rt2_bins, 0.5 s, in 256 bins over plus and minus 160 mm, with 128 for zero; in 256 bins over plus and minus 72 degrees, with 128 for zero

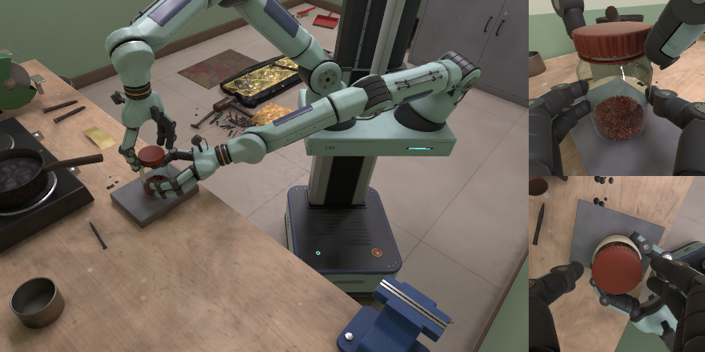R 410 -715 167, 0 0 -100, -85 52 0, 88, tips 0 -56 177, 15 54 178, -15 54 178. L 409 -711 81, 17 -95 -26, -98 -18 0, 71, tips 0 48 176, 15 -45 178, -15 -47 178. Camera 1214 -473 835, -73 5 -68, 4 100 4

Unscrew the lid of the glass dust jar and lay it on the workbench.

0 127 128 127 128 128 128 114 128 130 128 128 126 128 128 126 128 128 128 128 128 128 128 160 128 128 128 128 128 128 128 128 128
